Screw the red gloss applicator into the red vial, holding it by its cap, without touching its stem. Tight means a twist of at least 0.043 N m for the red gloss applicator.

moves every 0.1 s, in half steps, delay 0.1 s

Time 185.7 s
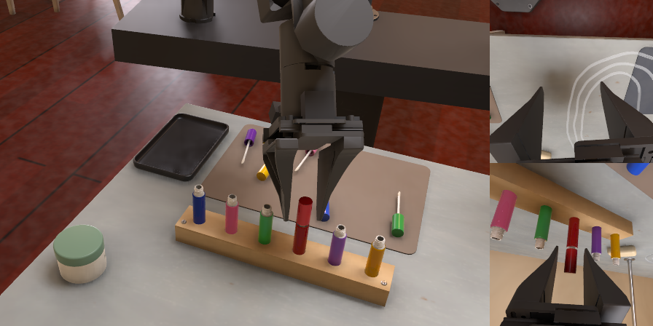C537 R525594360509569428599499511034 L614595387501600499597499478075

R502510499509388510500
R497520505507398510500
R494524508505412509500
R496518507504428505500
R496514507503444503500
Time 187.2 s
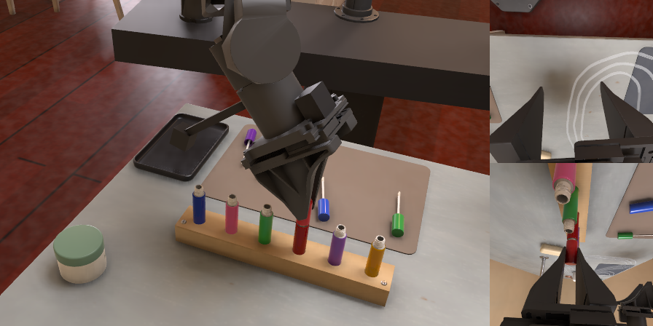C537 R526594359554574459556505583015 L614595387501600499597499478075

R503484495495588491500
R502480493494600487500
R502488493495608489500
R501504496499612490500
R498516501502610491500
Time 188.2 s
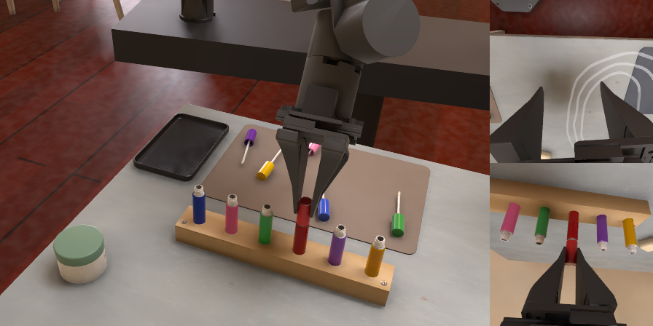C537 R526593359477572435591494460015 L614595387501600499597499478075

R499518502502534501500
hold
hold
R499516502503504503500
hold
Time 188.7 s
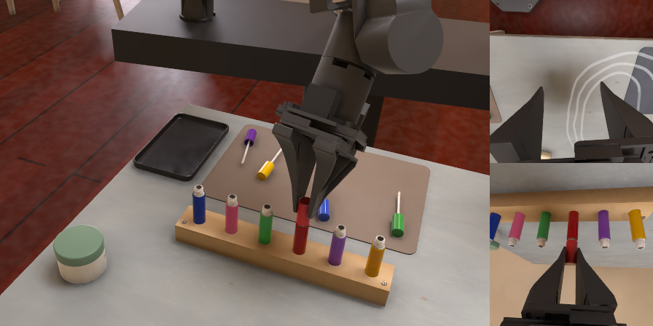C537 R526593359466573440582492444015 L614595387501600499597499478075

hold
R499516504503502503520
hold
hold
hold
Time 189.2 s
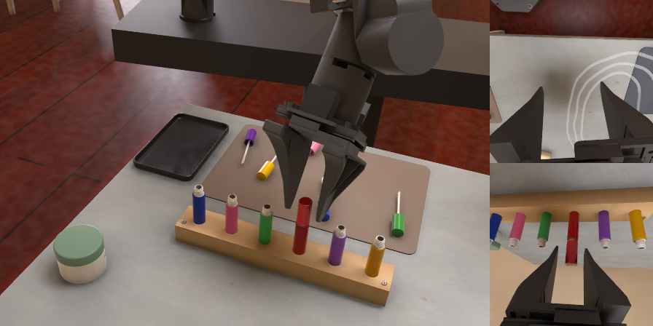C537 R526593359466573441582492443035 L614595387501600499597499478075

R498508501501492502500
R499494496497474503500
R502486499497450503500
R500476500495432504500
R497468497493416504500
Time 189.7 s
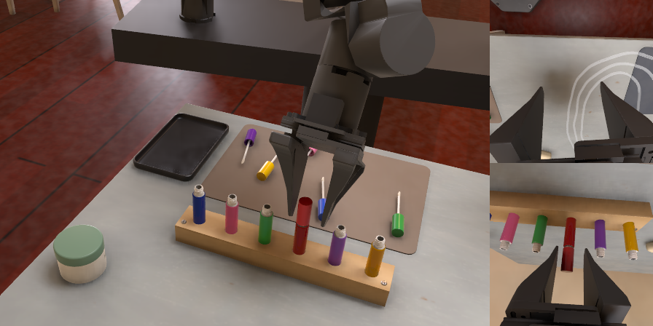C537 R526595359476573436591495460035 L614595387501600499597499478075

R494468493491402507500
R496480495494394508500
R498502499498388509500
R501514504503390510500
R499512504500394508500
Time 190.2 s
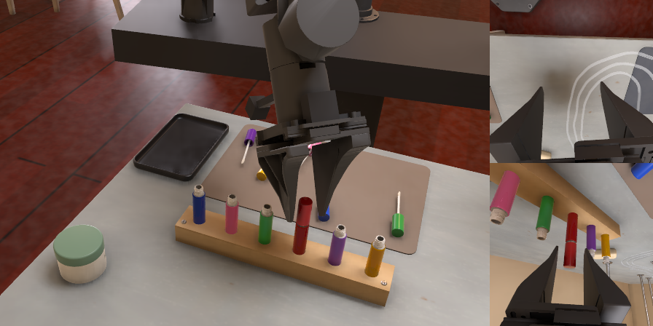C537 R525594359523572435595500533035 L614595387501600499597499478075

R501512502500404508500
R499516502502416506500
R497518505504432505500
R495520505505448505500
R497510503503466503500
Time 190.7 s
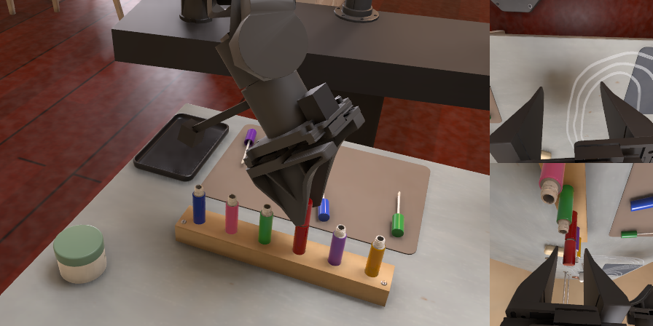C537 R526594359554573459556505583035 L614595387501600499597499478075

R500494500498486501500
R503484497496498499478
hold
R499482496498502499500
hold
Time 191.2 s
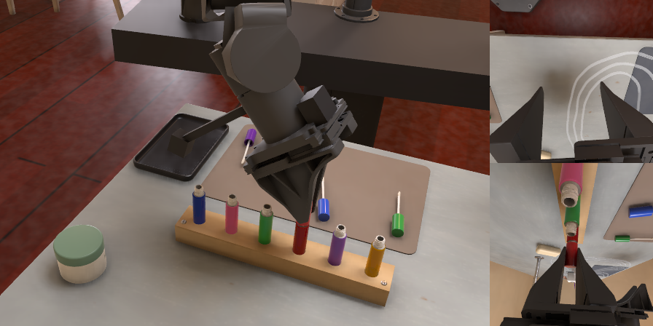C537 R526595359556574463549506587015 L614595387501600499597499478075

R504482501497508497500
R504480499498524494497
R500480500498548494500
R499478498498570492500
R499478496495590489500
R500474494494602487500
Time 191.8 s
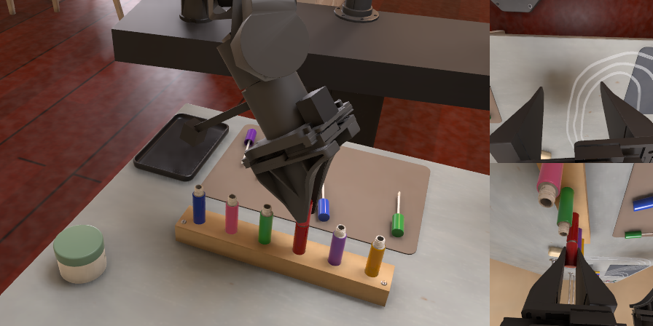C537 R526595359548574453567504574015 L614595387501600499597499478075

R499482496497610488500
R499496498499614490500
R497510503502612491500
R497512505500604494500
R497512503503592495500
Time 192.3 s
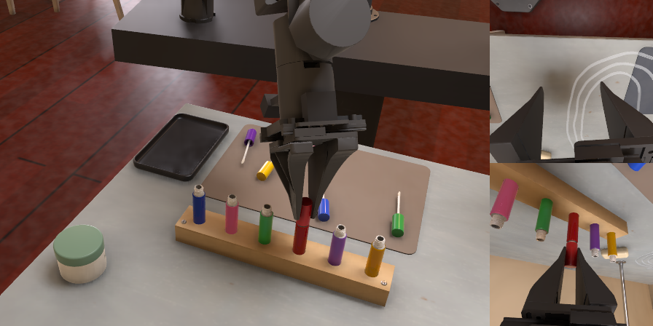C537 R526594359504572431600497504015 L614595387501600499597499478075

R497512503503578497500
R497512505501564498500
R497512505502550499500
R497512505502534501500
R497512505503520503500
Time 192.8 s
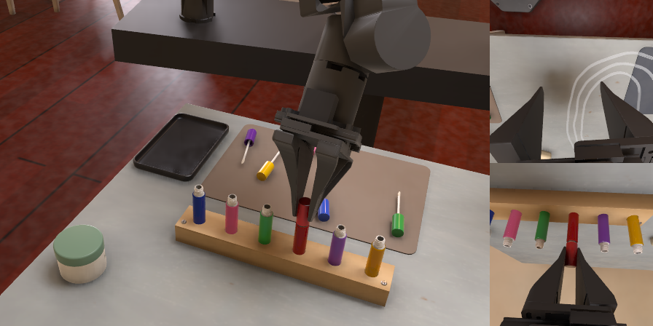C537 R525594359471572438586492450015 L614595387501600499597499478075

hold
R497510505503504503500
hold
R500510506503502503520
hold
R497512505
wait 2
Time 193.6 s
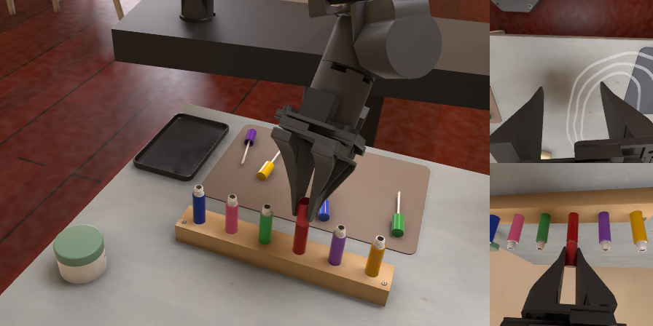C537 R525594359466573440582492444015 L614595387501600499597499478075

hold
hold
hold
R498504501501492502500
R497490497499474502500
R501484498497452503500
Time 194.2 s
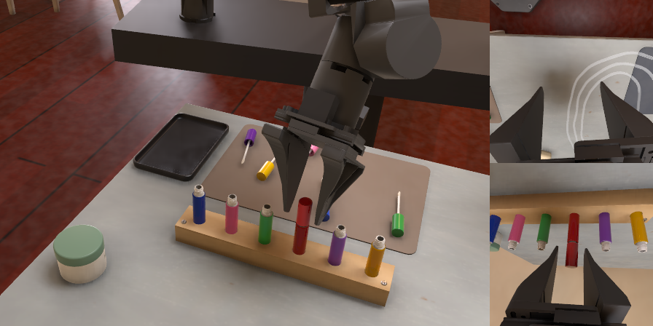C537 R525594359466572440582492444035 L614595387501600499597499478075

R498476501495432504500
R497470497493416504500
R496468495491402507500
R499480496494392508500
R500500500499388511500
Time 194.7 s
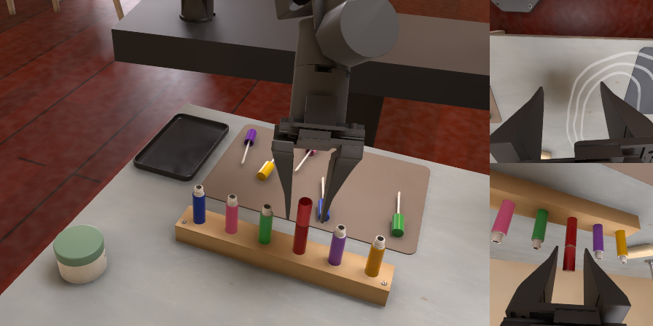C537 R525594359497572431600496491035 L614595387501600499597499478075

R502512506503390510500
R500510506503394510500
R501510502502402506500
R498514501502416506500
R497518505504434505500
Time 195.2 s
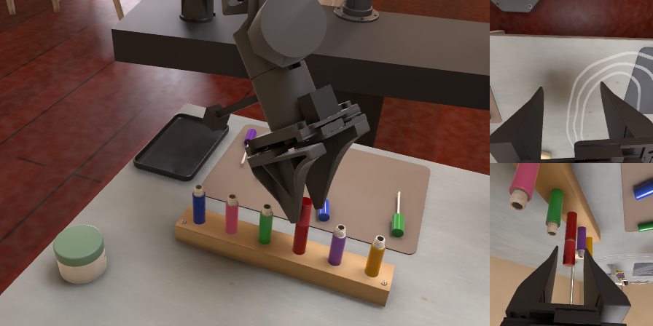C537 R526593359543573447575503566035 L614595387501600499597499478075

R495518505504448505500
R497510505503466503500
R502492499498486501500
R504484499498498499478
hold
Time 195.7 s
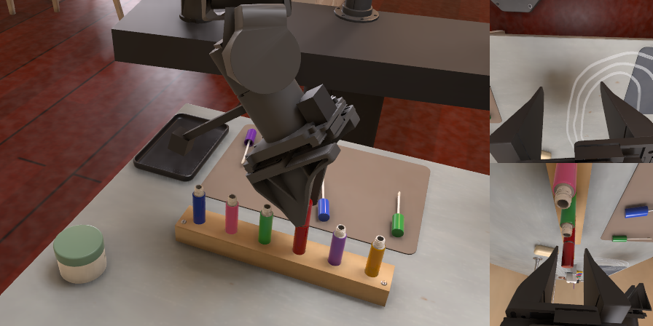C537 R526595360556575465548505588035 L614595387501600499597499478075

R501482496496502499500
hold
R502482501497508497500
R502482499498524494497
R501480498498546492500
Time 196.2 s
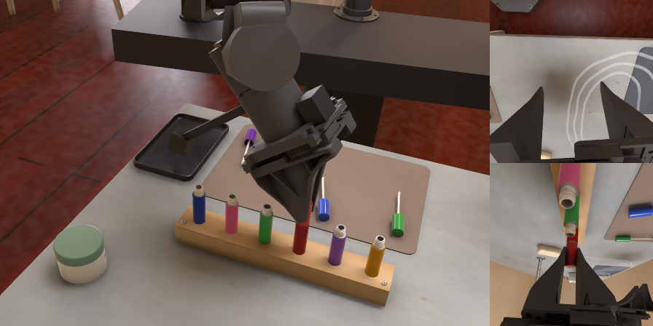C537 R526594359555574462551506586015 L614595387501600499597499478075

R503480497497570490500
R503476495495588489500
R502476493494602487500
R500482494495610489500
R499498498499612490500
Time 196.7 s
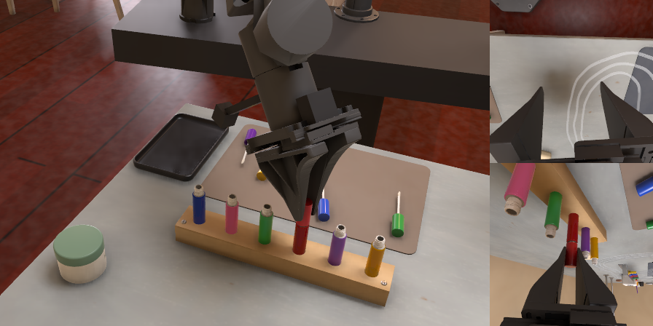C537 R526594359530573438590501544015 L614595387501600499597499478075

R498510501502610491500
R496510501500604494500
R496510501501592496500
R496510501501578498500
R498510501501564498500
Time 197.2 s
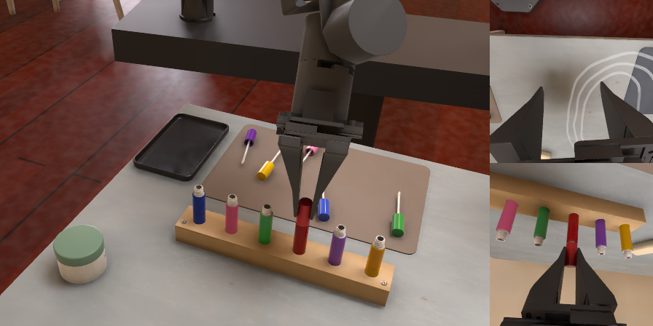C537 R526594359483572433595494470015 L614595387501600499597499478075

R499510502502550499500
R497510503501536502500
hold
hold
hold
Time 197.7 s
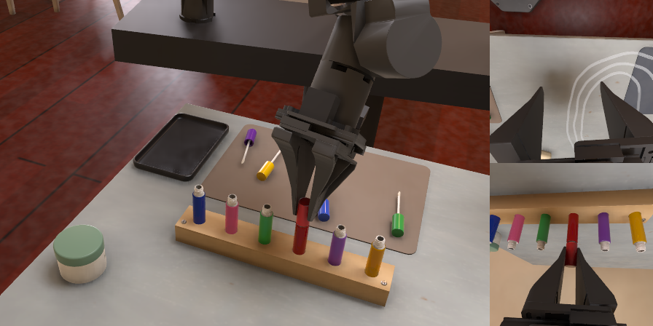C537 R526594359466573440582492444015 L614595387501600499597499478075

R497510503503502503520
hold
hold
hold
R500502500499492502500
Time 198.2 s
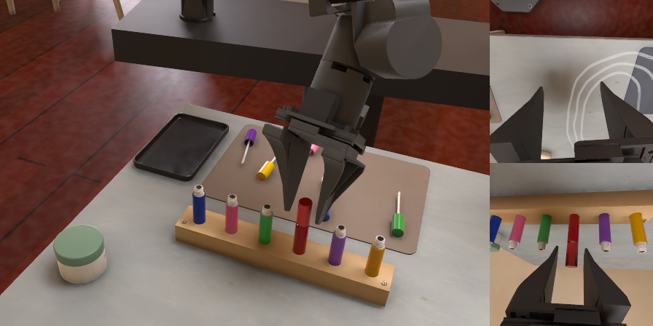C537 R525594359466573441582493444035 L614595387501600499597499478075

R499490496496474501500
R502484499496452501500
R502476499495432504500
R499470496493416506500
R496468493491402507500
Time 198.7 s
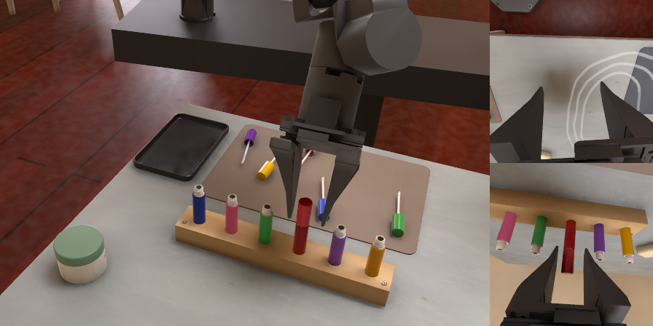C537 R526595359483573433595495470035 L614595387501600499597499478075

R495480495494394508500
R496500499498388509500
R499512502501388510500
R499510504500394508500
R501510502500404508500
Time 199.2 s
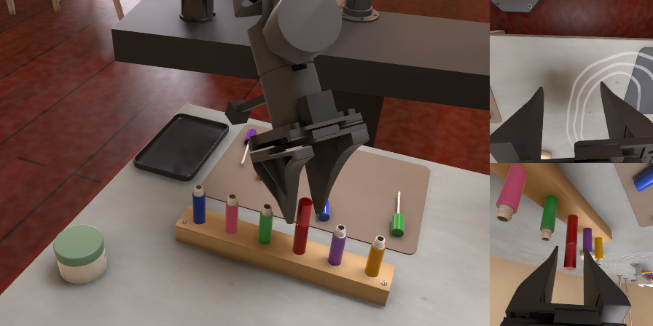C537 R525594359532573439588501548035 L614595387501600499597499478075

R498514501502418506500
R497518505504434505500
R495518505505448505500
R497510505503466503500
R502494499499486502500
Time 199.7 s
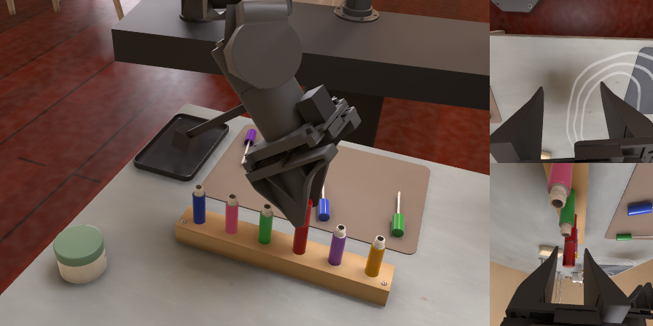C537 R526594359556574462551505586035 L614595387501600499597499478075

R503486497498498501478
R500482492496502499500
hold
hold
R504488499497508497500
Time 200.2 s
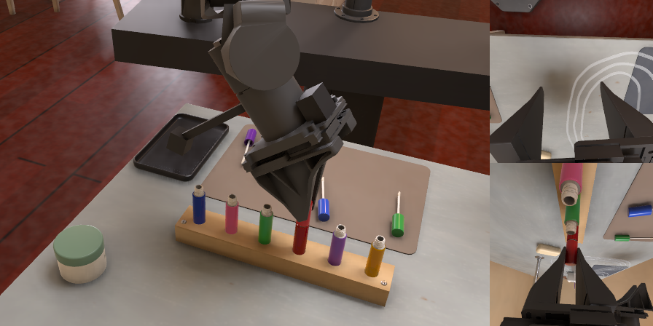C537 R526594359556574463549506587015 L614595387501600499597499478075

R504486499498524494497
R501484498498548492500
R501484498498570492500
R503480495495588491500
R502478493494602487500
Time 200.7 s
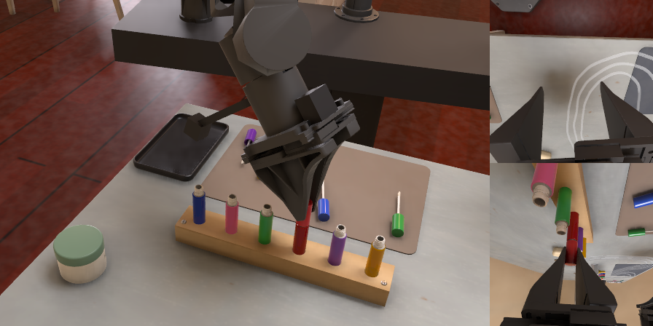C537 R526594360545574450572503569015 L614595387501600499597499478075

R500486494495610489500
R497504497499614490500
R496514501502610491500
R497516503500604494500
R496516501501592496500
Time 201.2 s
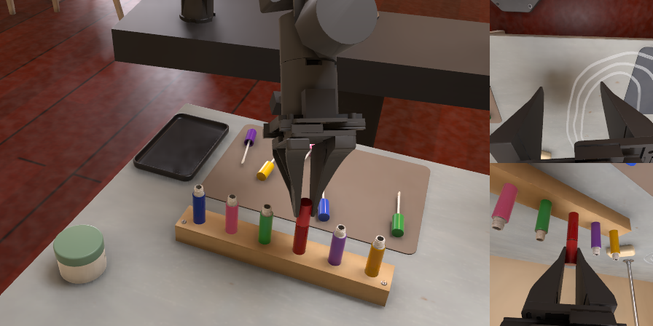C537 R526593359500572431600496496015 L614595387501600499597499478075

R496516501501580498500
R498516501501564498500
R497516503502550499500
R497516503502536501500
hold
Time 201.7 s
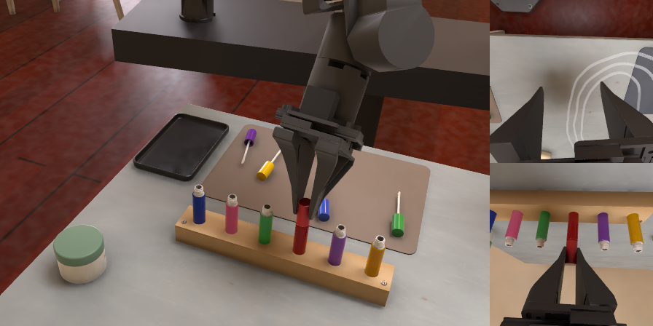C537 R526593359469573438585492448015 L614595387501600499597499478075

hold
hold
R497514505503502503520
hold
hold
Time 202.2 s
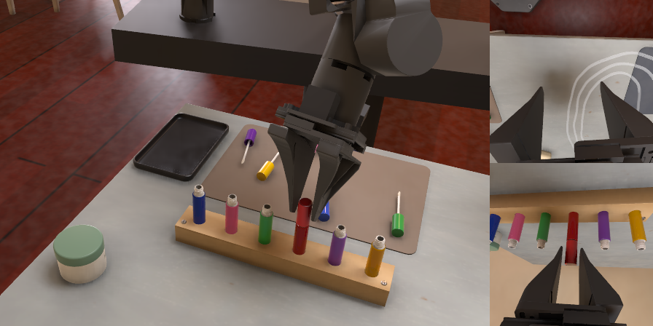C537 R526593359466573440582492444033 L614595387501600499597499478075

hold
R497508503501492504500
R498494499499474502500
R500486500497450503500
R500476500497432503500
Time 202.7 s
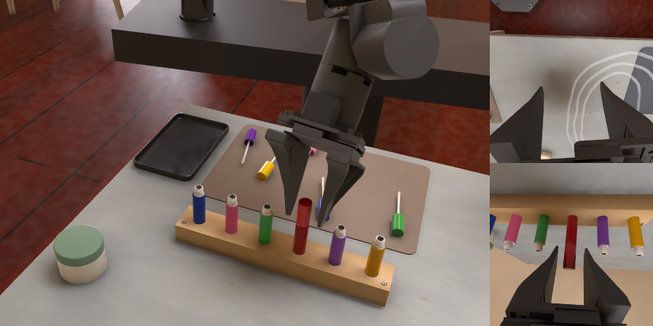C537 R525595359471573438587494451035 L614595387501600499597499478075

R498468494493416504500
R497468490491402507500
R498480494494394508500
R498502501498390509500
R499514504501390510500
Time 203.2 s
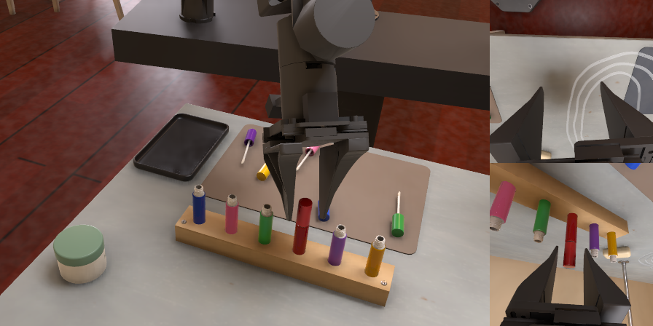C537 R525594358512572432599498516035 L614595387501600499597499478075

R500512506500392508500
R499512504502404508500
R498514501502418506500
R497518505504434505500
R498518507503448503500
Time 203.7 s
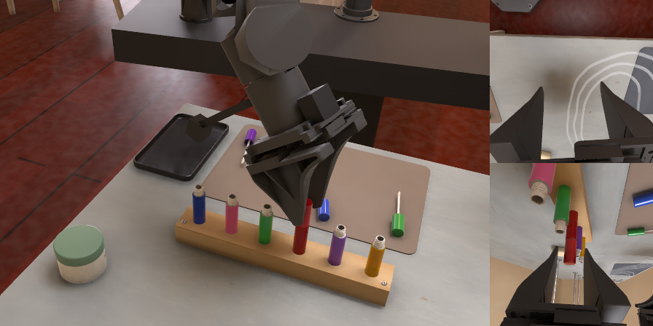C537 R526594359551573454563505578035 L614595387501600499597499478075

R497510505503466503500
R502494499499486502500
R503486497496498501478
R500486494496502499500
hold
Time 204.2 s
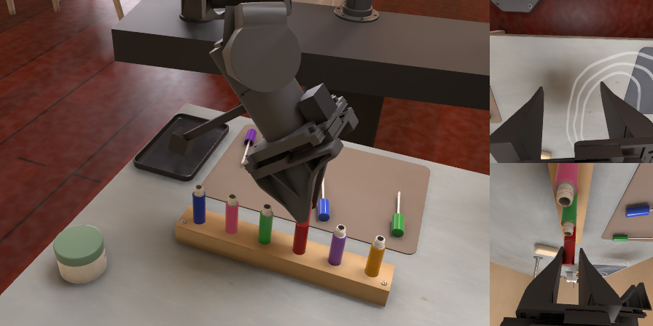C537 R526594359556574463549507587015 L614595387501600499597499478075

hold
R502488501499508496500
R502486501499524496497
R502484499498548494500
R501482498498570492500
R501478496497588488500
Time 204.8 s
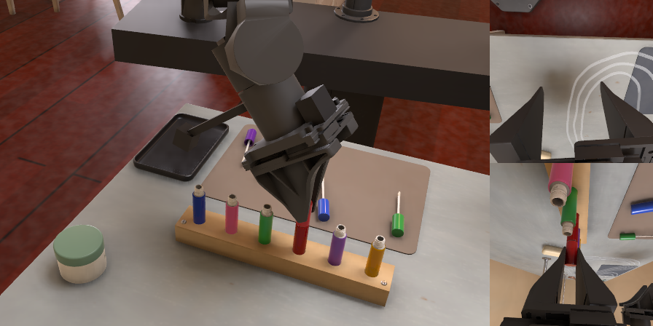C537 R526594359552574457559505581015 L614595387501600499597499478075

R499478496494602487500
R499484496497610488500
R496502499499612490500
R495512504502610491500
R495514504500604494500
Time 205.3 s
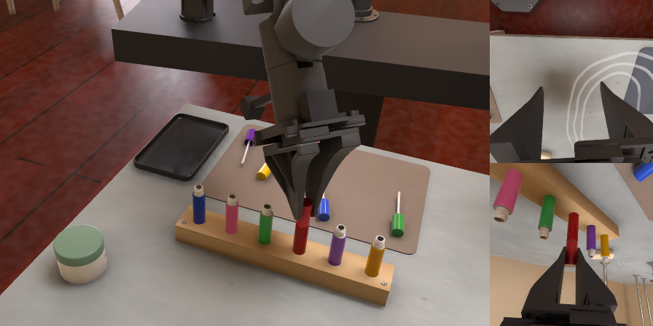C537 R526593359515572433598499520015 L614595387501600499597499478075

R496514501503592495500
R497514503503580497500
R497514503501564498500
R497514503502550499500
R497514503502536501500
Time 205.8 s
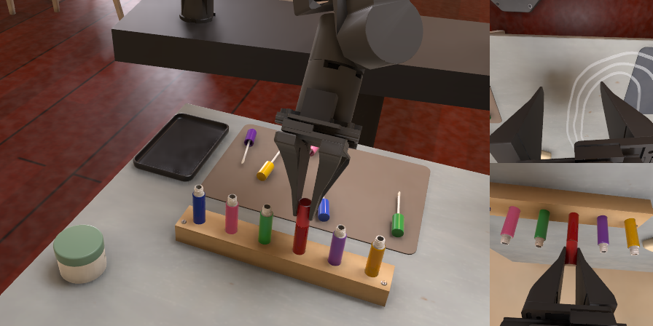C537 R525594359475572436590493457015 L614595387501600499597499478075

hold
hold
R497512505
hold
R497514505503502503520
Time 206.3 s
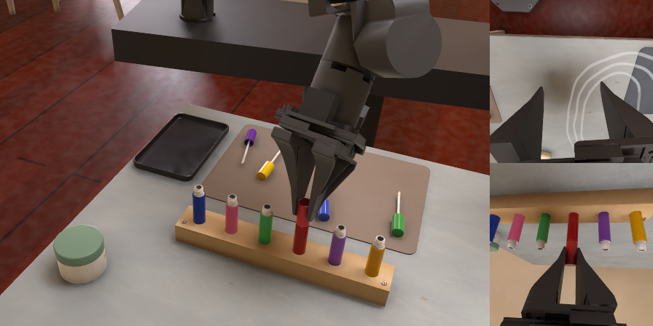C537 R526594359466573440582492444015 L614595387501600499597499478075

hold
R497514505
hold
R499506502501492504500
R498492499499474502500
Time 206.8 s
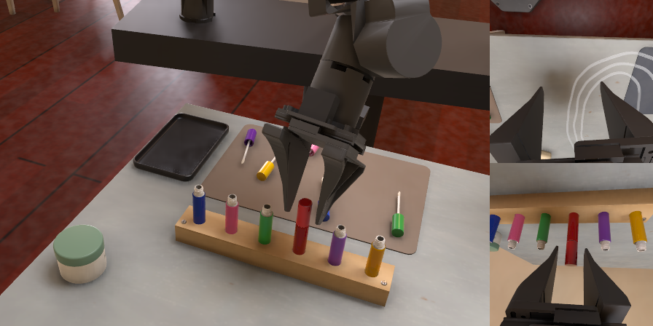C537 R525594359466573440582492444035 L614595387501600499597499478075

R500484500497452503500
R502474501495432504500
R499470496493416504500
R498470494491402507500
R496480495494394508500
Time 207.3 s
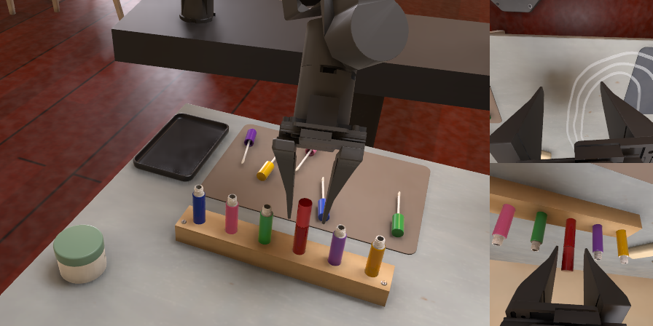C537 R526594359492572431599496484035 L614595387501600499597499478075

R498500501498388509500
R499512504503390510500
R499510504500394508500
R500510500500404508500
R498514501502416506500
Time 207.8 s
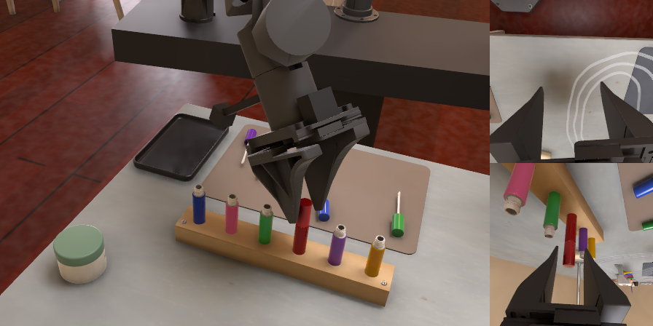C537 R526594359540573444580503560035 L614595387501600499597499478075

R497518505504432505500
R496520507505448505500
R498510507503466503500
R502494501498486501500
R506484498496500499478
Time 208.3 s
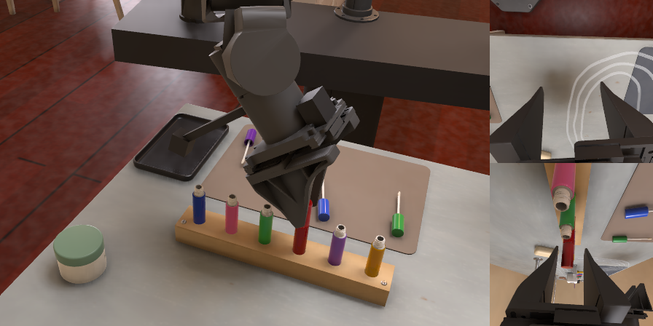C537 R526595360556575465548505588035 L614595387501600499597499478075

hold
hold
hold
R503484503499508498500
R502482501499524496497
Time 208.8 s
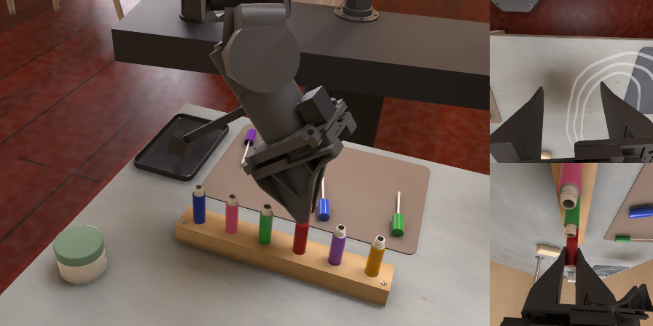C537 R526595359556574463549507587015 L614595387501600499597499478075

R500482500498548494500
R502478499498570492500
R501478498497588488500
R500474494494602487500
R499484496497608488500
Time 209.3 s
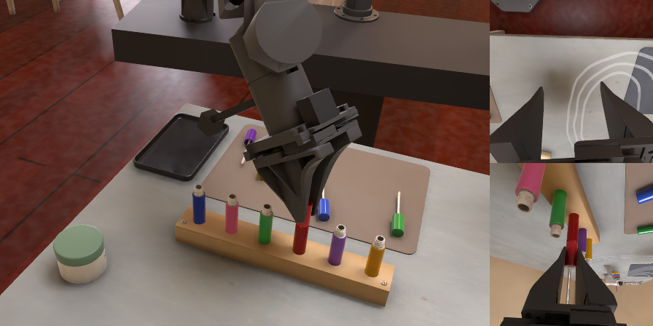C537 R526594359538573443581503558015 L614595387501600499597499478075

R498498499501612489500
R497510503502610491500
R497510503502604493500
R497510503503594495500
R497510503501580496500
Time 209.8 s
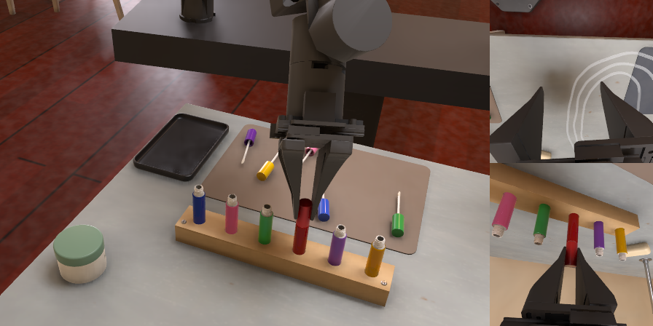C537 R526594359491572431598496482015 L614595387501600499597499478075

R497510503501564498500
R497510503502550499500
R497510505502536501500
hold
R497510505
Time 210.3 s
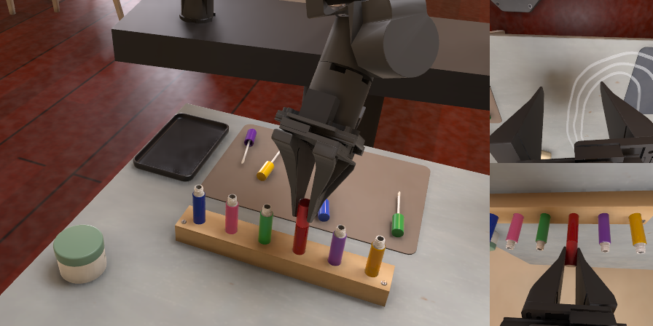C537 R525594359467573440583492445015 L614595387501600499597499478075

hold
hold
R497510505503502503520
hold
hold
hold
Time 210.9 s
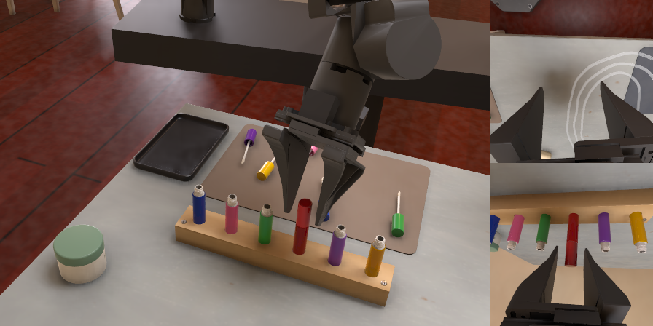C537 R525594359466573440582492444035 L614595387501600499597499478075

R498502501501492502500
R499490496496476501500
R502484499496452501500
R501478502497432503500
R497468497493416506500
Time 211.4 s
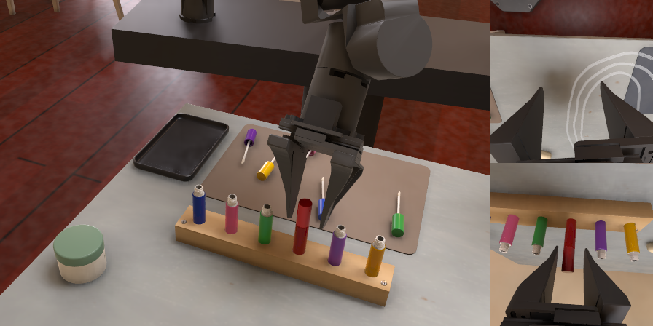C537 R526596359476573436591494459035 L614595387501600499597499478075

R496468493491402507500
R496480495494392508500
R498502501498388509500
R499512504501390510500
R500510506500394508500
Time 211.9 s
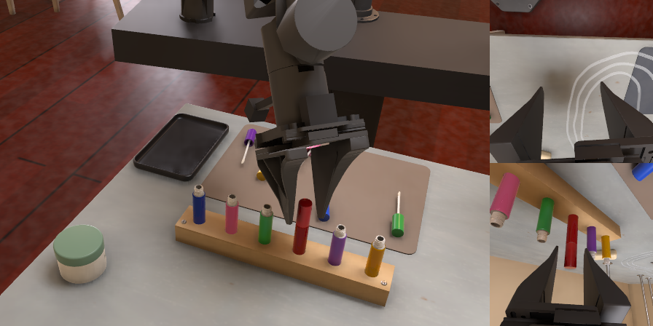C537 R525594359523572435594500533035 L614595387501600499597499478075

R501510502500404508500
R498514501502416506500
R497520505504432505500
R496520507505448505500
R498512507503466503500
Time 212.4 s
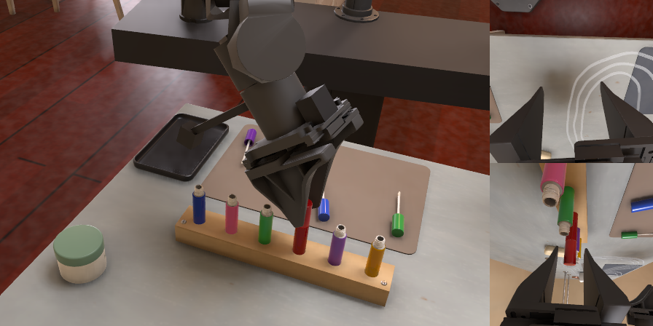C537 R526594359554573459556505583035 L614595387501600499597499478075

R501494502498486501500
R503486497496498499478
R502482493496502499500
hold
hold
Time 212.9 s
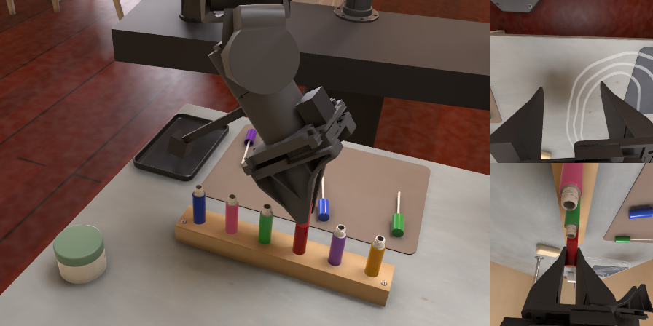C537 R526595359556574463548507587015 L614595387501600499597499478075

R502486501499508498500
R502484501499520496497
R500484500498536494500
R500482500498554492500
R499480498498570492500
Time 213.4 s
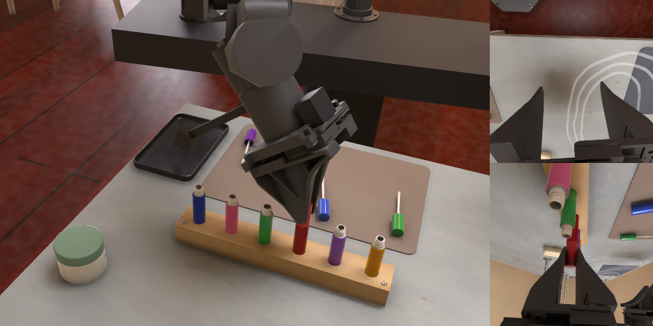C537 R526595359552574457560505580015 L614595387501600499597499478075

R499478496497582490500
R499478496495588489500
R499480498497594488500
R498488499497594490500
R496504501502594493500
